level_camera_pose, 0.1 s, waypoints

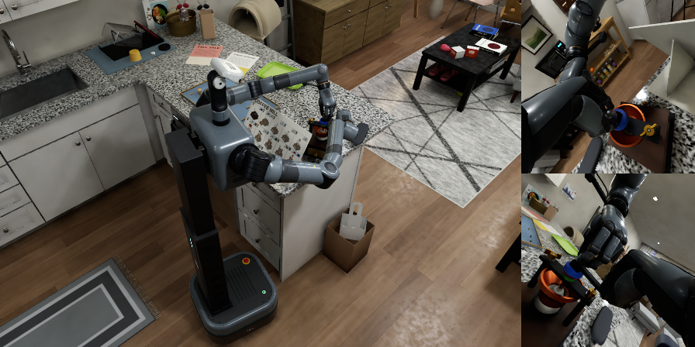R 365 1283 1610, 4 82 57, 5 -57 82, 0, tips 17 36 123, 24 48 123, 6 56 125, -14 43 56. L 295 1270 1650, 0 100 1, -40 0 92, 17, tips 18 -30 123, 25 -63 124, 6 -63 124, -13 -40 58. Base. Camera 1494, -2 71 70, 100 2 0
R591821652504582557505443582000t500500500i500500500m500500500r500500500 L574817663500600501460500592017t500500500i500500500m500500500r500500500 B500500500

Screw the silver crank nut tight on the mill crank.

R591821653504582557505443582000t500510497i500497498m500487492 L574817662499600500472500596019t499501500i500498500m500499500r500500501 B500500499
